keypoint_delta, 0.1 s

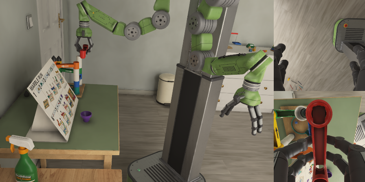R -289 413 1451, 0 100 0, 100 0 8, 18, tips 19 -17 145, 18 18 146, -18 17 145, -18 -17 145. L 464 476 839, 0 100 0, -57 0 83, 126, tips 18 74 147, 18 -74 147, -18 -74 147, -18 74 147. Base. Camera 688, 4 41 91, 100 -9 0

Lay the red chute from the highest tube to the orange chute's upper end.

R499500500514501501485501499t500528484i500459474m500459474r500541474 L500500500500500500500500500 B500500500
